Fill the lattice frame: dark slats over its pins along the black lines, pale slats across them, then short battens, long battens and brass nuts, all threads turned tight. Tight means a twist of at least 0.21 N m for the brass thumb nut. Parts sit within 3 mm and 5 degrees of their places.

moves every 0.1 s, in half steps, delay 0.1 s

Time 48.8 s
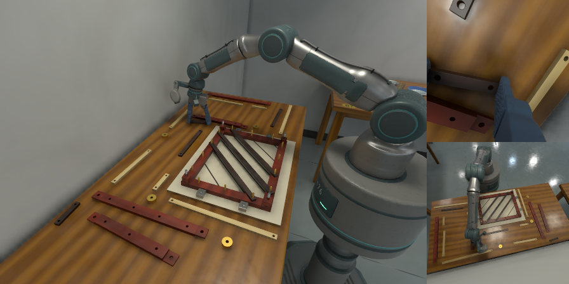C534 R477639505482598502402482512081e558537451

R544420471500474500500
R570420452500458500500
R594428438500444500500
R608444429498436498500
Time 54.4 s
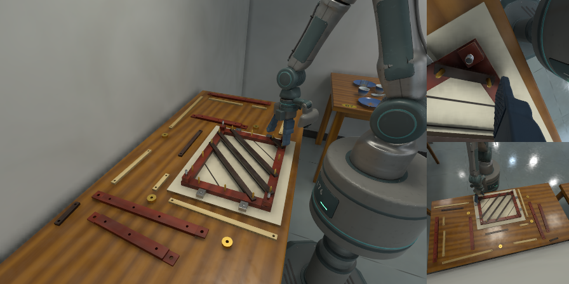C534 R575629441506599486539485409090e604481421

hold
hold
R503498499
hold
R503498499500500500460
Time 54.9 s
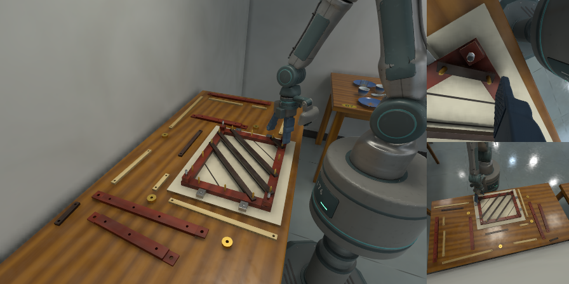C534 R575628441506599486539484409090e604481421

R501494498500500500460
R501486498500500500460
R502474501502498501460
R504468506500498500460
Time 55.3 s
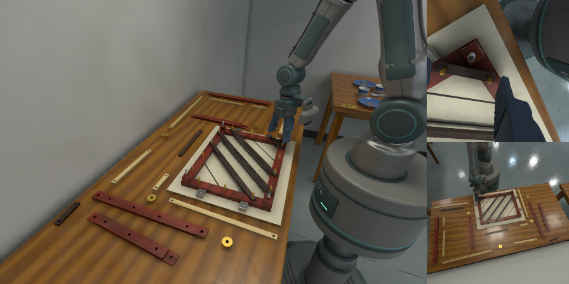C534 R575626441506599486539484409056e606480419

R507472526500492500472
R513482551498486499500
R519492582496478498500
R522496604495474497500
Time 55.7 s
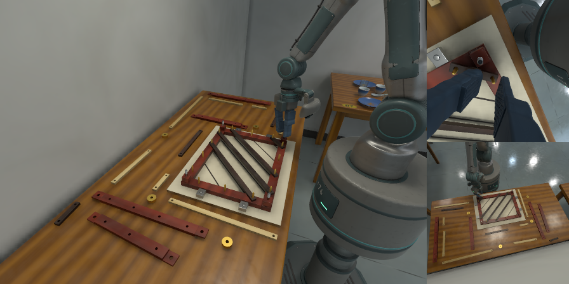C534 R577622448508599486545484412022e608480422

R524500618495470497500
R525498622497468498500
R527498622497466498500
R525498623498466496500
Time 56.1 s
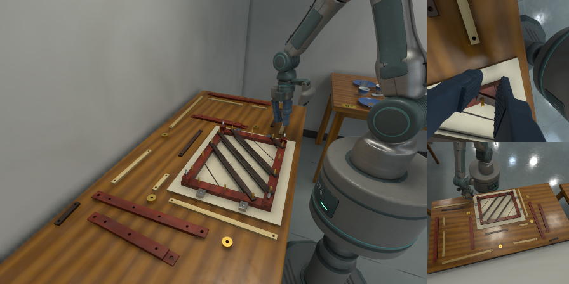C534 R581622472512598483562479424022e607485436

R526500624499468496500
R526504625499468496500
R526518622499468496500
R524536620499468496500
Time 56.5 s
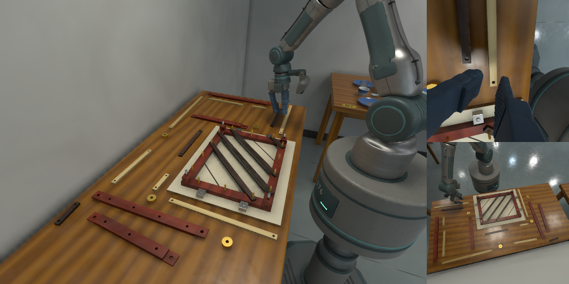C534 R587622497518597484577476441022e605494450

R523552608500470496500
R520558590501474497500
R513546558503484496500
R507526532504492498500
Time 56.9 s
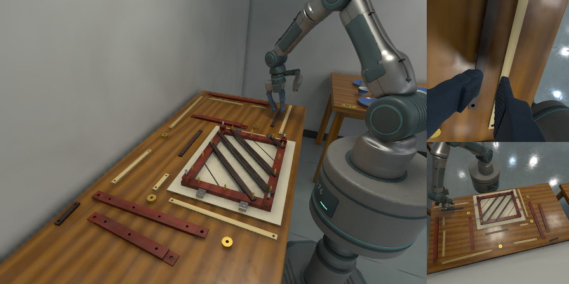C534 R590631516523596486585473455022e604504462

R502508510
R503500501503498501500
hold
hold
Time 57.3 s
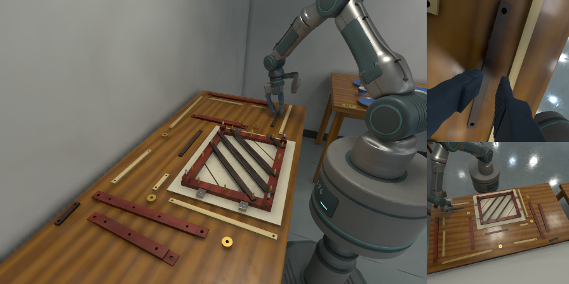C534 R591635520525596488587473458022e603508465

hold
R499506498
R499514498
R500524500502500499500
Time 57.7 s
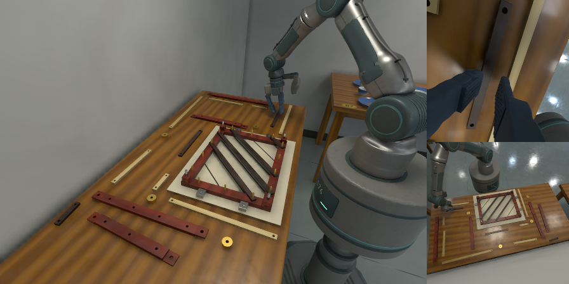C534 R591636520525596488587473458022e603508465

R502528499
R501526497
R501520497
R502514499
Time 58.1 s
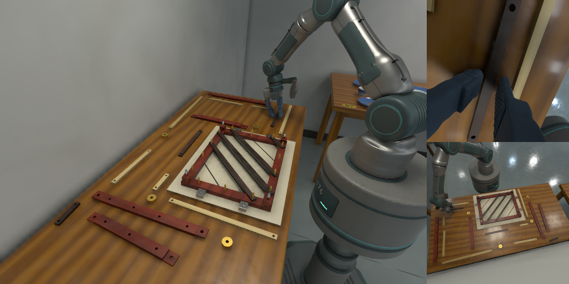C534 R591641520525596489587473458022e602511467

R504508499
R504506499
hold
hold
hold
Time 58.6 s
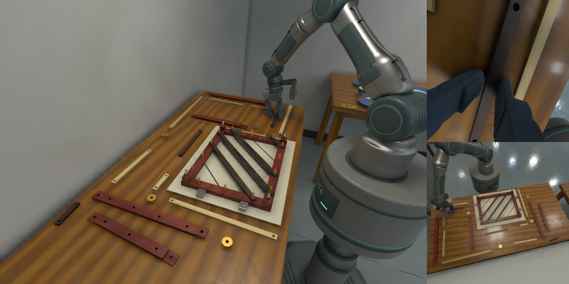C534 R590642520524596489587474458021e601512468

R505504496499500498488
hold
hold
hold
hold
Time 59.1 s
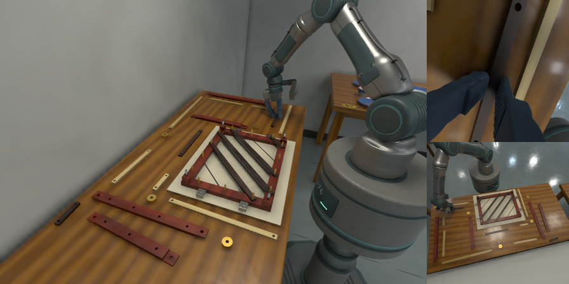C534 R590643520525596489587473458014e601512468

hold
hold
R506502498500500500504
hold
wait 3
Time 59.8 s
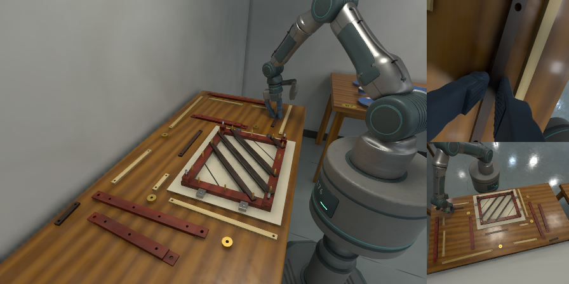C534 R591643520525596489587473458014e601512468

hold
R503494497
R503484497
R499458487500508500500
R493434477500518500500
R481420454500536500500
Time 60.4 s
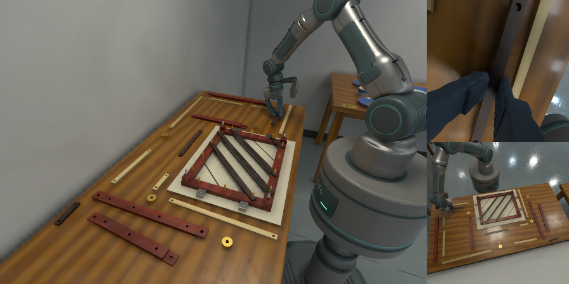C534 R590638519524596488585473455014e602510466

R472420434497552499500
R465432419497564499500
R463446414497570499500
R463468411497574500500
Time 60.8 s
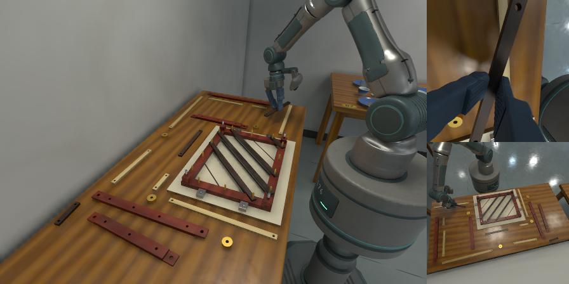C534 R584623504518596479559473424014e604498454

R461484410497574500500
R460496411497574500500
R461498411497574501500
R460498412497574501500
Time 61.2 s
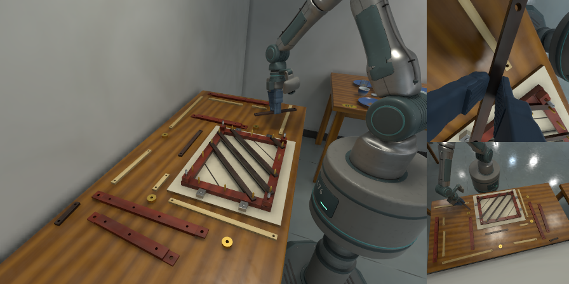C534 R575621486505596473514472405014e605492446

R459498412498574501500
R459498413498574502500
R460498415498572502500
R461498415498572502500
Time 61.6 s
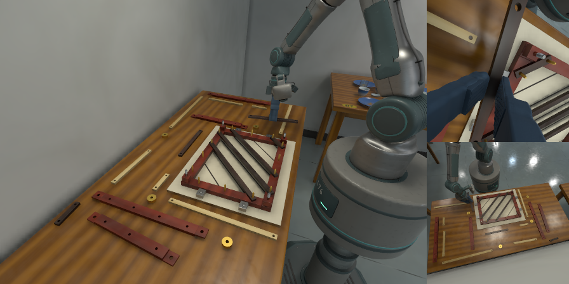C534 R567621469491596473467471410014e606486437

R460498416498574501500
R460500415498574501500
R462504418499572503500
R466512426500566503500
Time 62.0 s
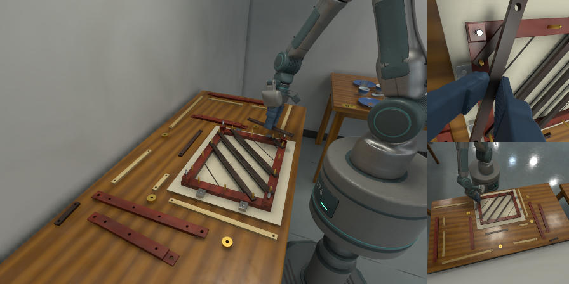C534 R559622453478596480428471438014e607481426

R471518436500556503500
R480518458500538500500
R491512477500522500500
R499504490
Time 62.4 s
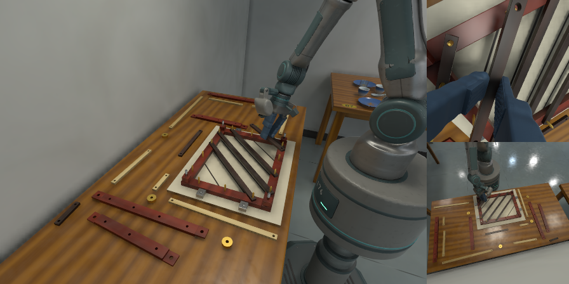C534 R554625444473596487413470460014e605481422

hold
hold
hold
R501502498
R501506498502500501500
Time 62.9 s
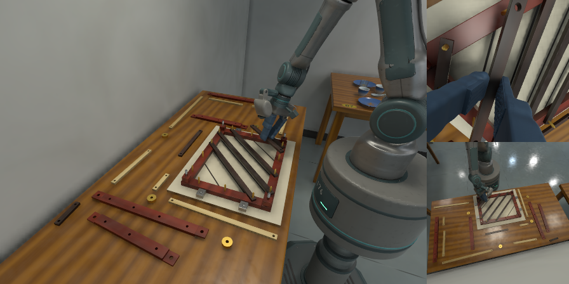C534 R554626443473595488413470462014e604481422

R501508498
R502508496
R504506497
R503506499
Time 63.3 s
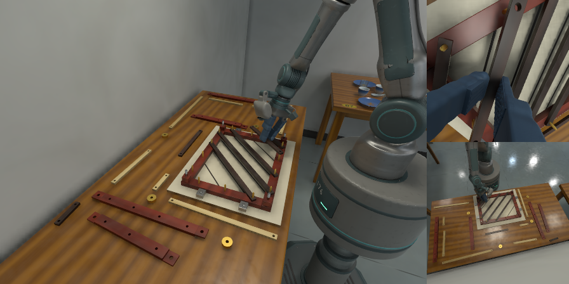C534 R554628443472595488413470462014e603482422

R503508499
R501510498
R501516498
R501520498
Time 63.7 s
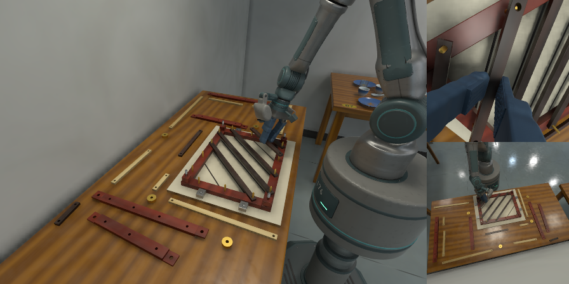C534 R554630443472595488413470462014e601483425

R503524499
R503522499
R504516497
hold
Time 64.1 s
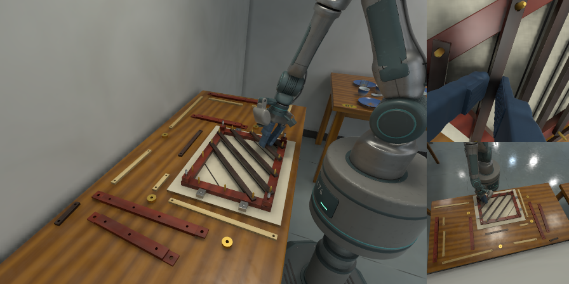C534 R554635443472595488413470462014e597486428

R502500496
hold
hold
R503498499
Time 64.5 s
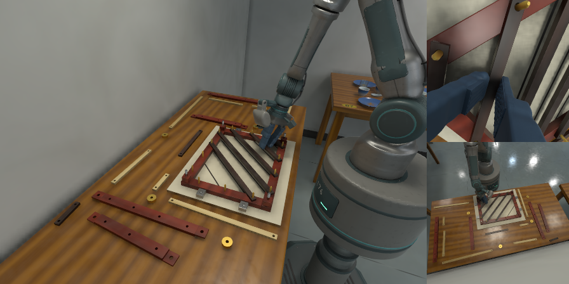C534 R554636443472595488413470462014e597486428

hold
R501498498502500501510
R499498497502500501507
hold
R501498498500500500500
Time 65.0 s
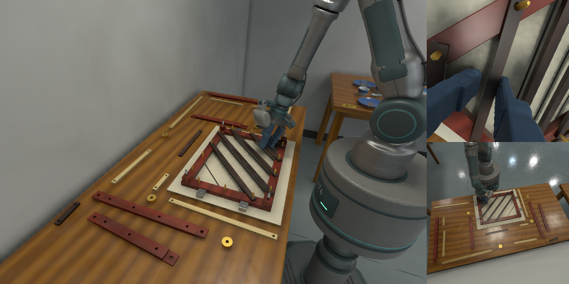C534 R553636443472595489413470462022e597486428

R501498498
hold
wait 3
R503490499
R501480498
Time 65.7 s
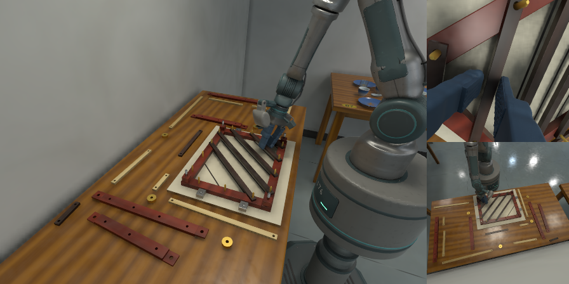C534 R553636443472595489413470462021e597486428

R498460499
R491446500500502500500
R469448506500510500500
R442464512500518500500
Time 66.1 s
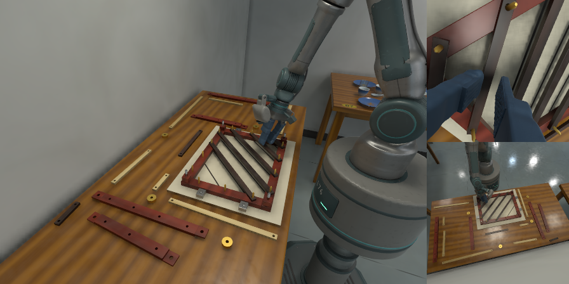C534 R552628443472595489412470463021e602481422

R409482521500526500500
R389492526501532498500
R377496528500536500500
R375496528500538500500
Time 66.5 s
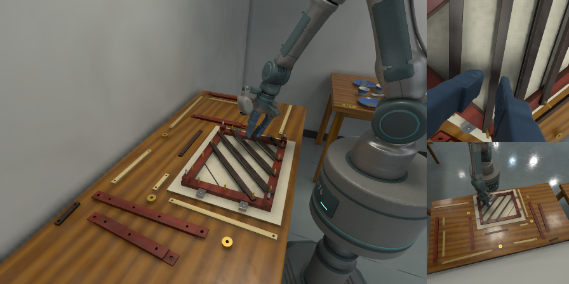C534 R536625447472596494407471477021e597484421

R374496529500540500500
R374496530500540500500
R373496530500538502500
R374498529500538502500
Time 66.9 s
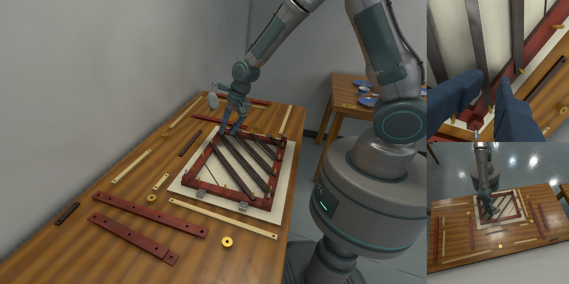C534 R508624454473596502404473505021e580493423

R378506529500538502500
R386518526500536502500
R410534521500528502500
R437546513500520502500
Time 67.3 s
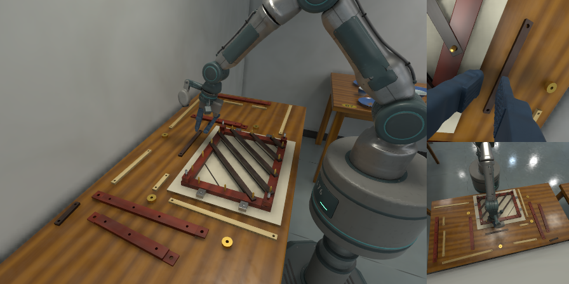C534 R486626460474596507407473526021e569502424

R471540507500512502500
R490526503
hold
R503502497
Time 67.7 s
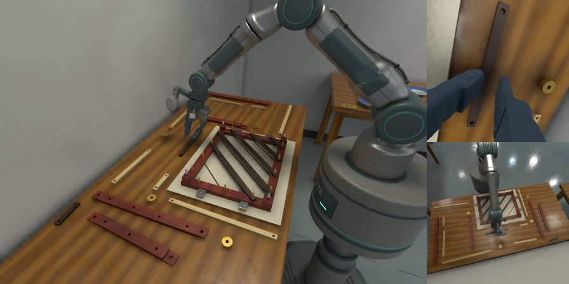C534 R477634462474596510411472535021e561511426

hold
hold
R502506499
R502516499
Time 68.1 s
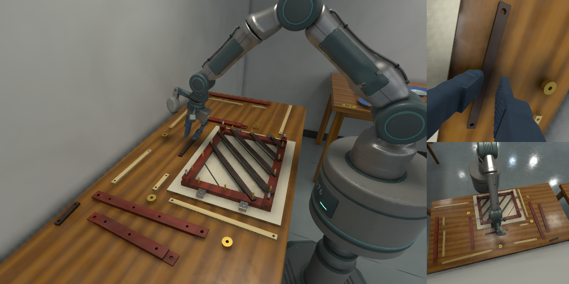C534 R477635462474596510411472535021e561512426

R502526499
R503528497
R503526497502498499500
R503520497
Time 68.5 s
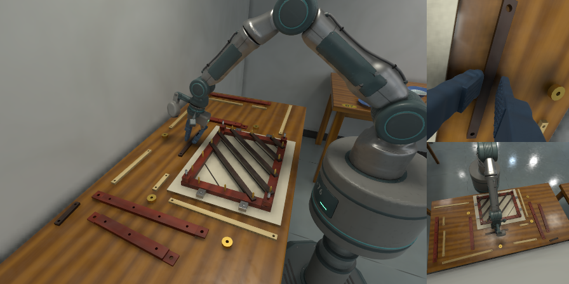C534 R477641462474596510410472535021e558515427

R502512499
R502508499
R502504499
hold
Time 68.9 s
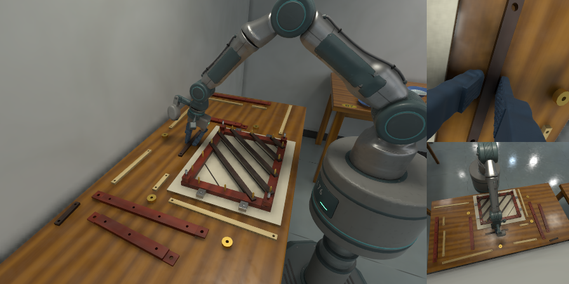C534 R477642462474596510410472534021e558516427

hold
R502504499501500502488
hold
hold
hold
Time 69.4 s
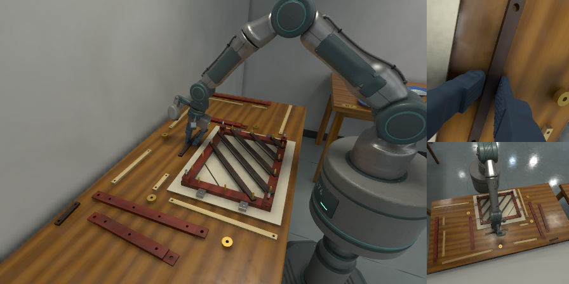C534 R478642462474596510410472534014e558516427

hold
hold
hold
R502502499500500500504
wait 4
R501496498
R501488498
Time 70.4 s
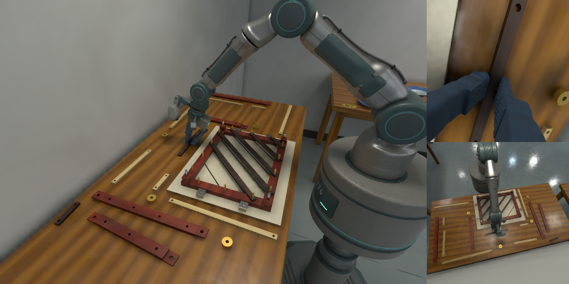C534 R477642462474596510410472534014e558516427

R505468490500498500500
R510446478500492500500
R522428452501482502500
R530428428501474502500
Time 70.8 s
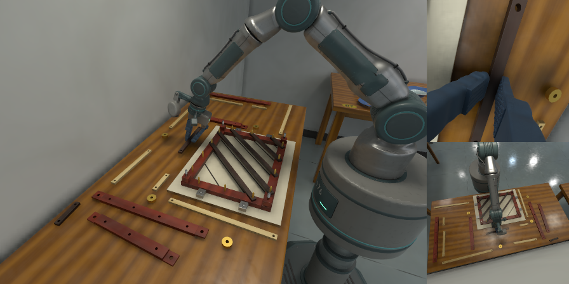C534 R479634458473596509409472529014e562509424

R540438405501466504500
R546454392501460504500
R548472386500456504500
R548486384498456504500
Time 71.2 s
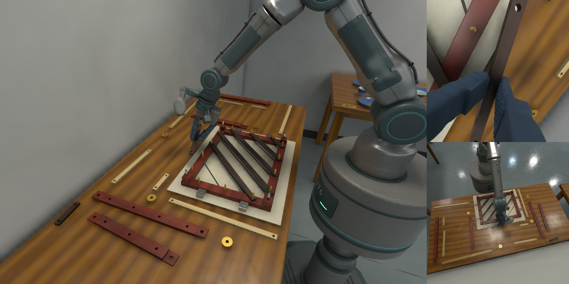C534 R487625437468595503405468504014e572497415

R549496384498456504500
R550500387498456504500
R548500391497458504500
R543500400497462503500
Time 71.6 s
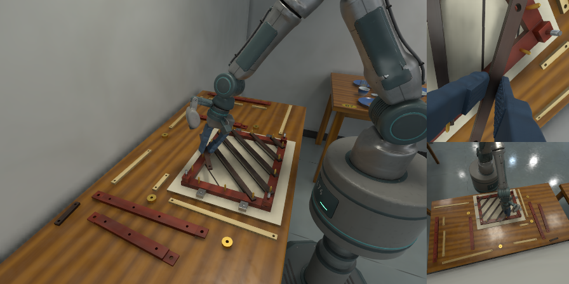C534 R496625417467594494408466479014e576492409

R532502422497470501500
R523502447497480501500
R513502473497490501500
hold
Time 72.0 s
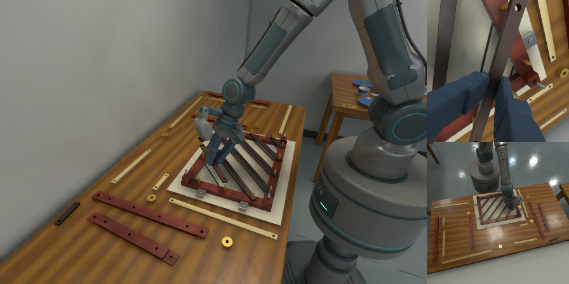C534 R502625403467593486414464463014e579489403

R501500498500498500500
hold
hold
hold
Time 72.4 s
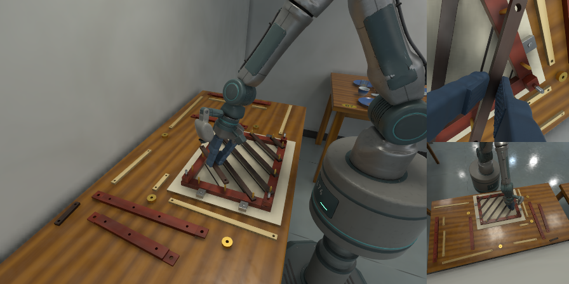C534 R501626403467593486415464462014e579489403

R503500499
R503504499
R503508499
R503506499
R503506499500502500500
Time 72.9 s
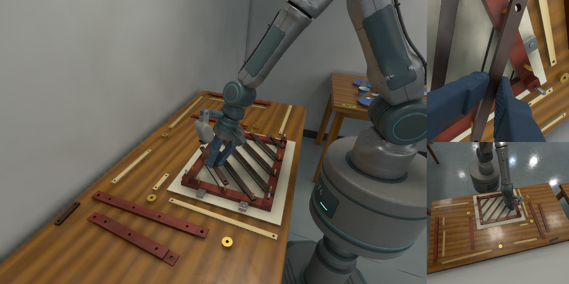C534 R502627403467593486415464462014e578490403

R503506499
R503508499
R503510499
R502516501
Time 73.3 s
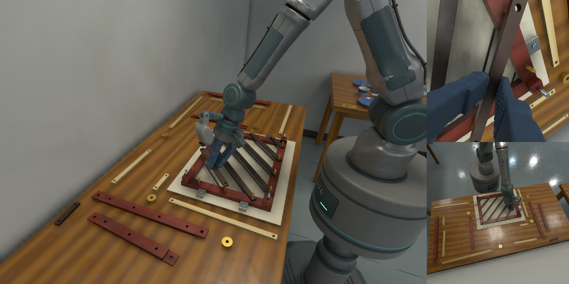C534 R502629403467593486414464463014e576491403

R502522501
R502524501
R503522499
R503516499
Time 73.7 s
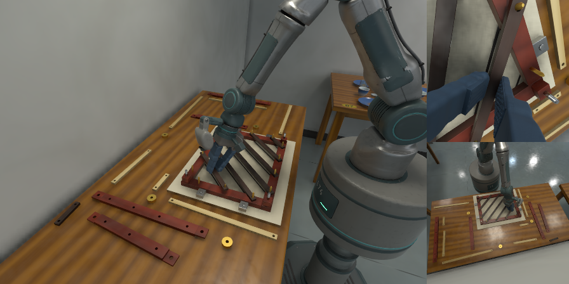C534 R501634403467593486414464463014e573494404

R503508499
R503500499
hold
hold
hold
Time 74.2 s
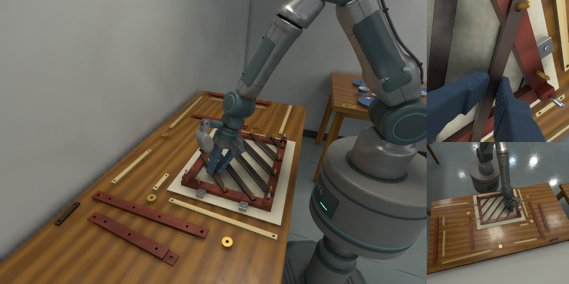C534 R502635403467593486414464463014e572494404

R503498499500500500510
R501498498500500500506
hold
hold
hold
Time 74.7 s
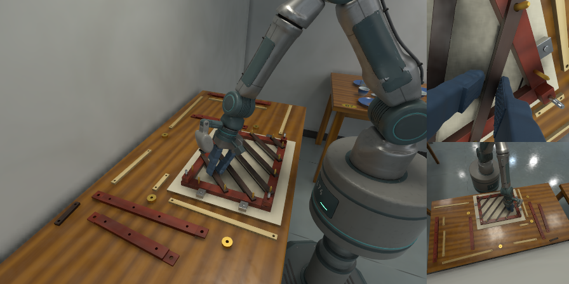C534 R501635403467593486414464463020e572494404

R501498498
R501494498
R501488498
R502470501
R502450501
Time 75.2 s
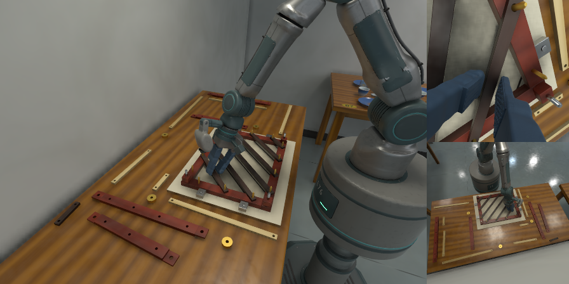C534 R501634403467593486414464463020e572494404

R503436499
R501432498
R501442498
R500458500
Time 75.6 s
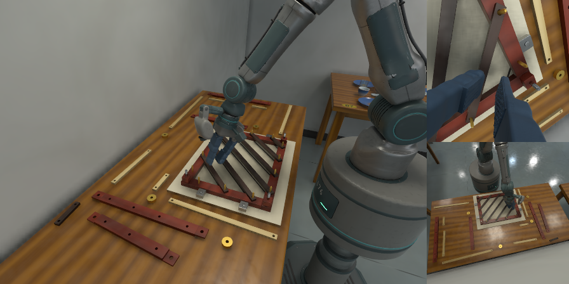C534 R501622403467593486414464463020e580488403

R503478499
hold
hold
hold
hold
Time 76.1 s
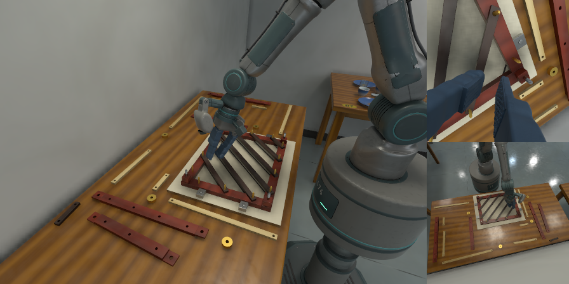C534 R501618403467593486414465463020e584486402

hold
B503504500
B507512500
B513522500
B518530500
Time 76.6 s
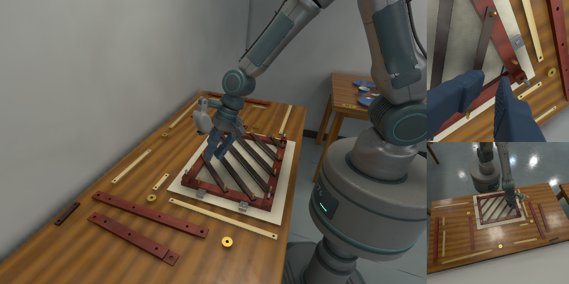C534 R499618399467593486414464463020e581486398

B524538499
B528545499
B532552499
B534557500
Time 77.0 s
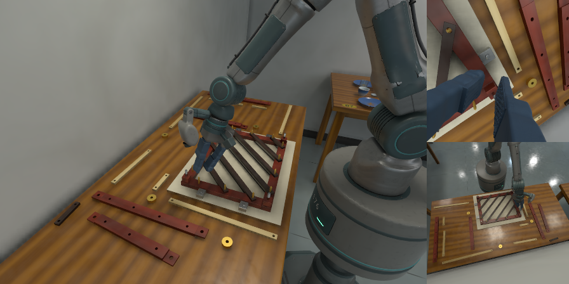C534 R489618381467593486414464463020e571486380

B537561499
B538563499
B539563499
B538563500
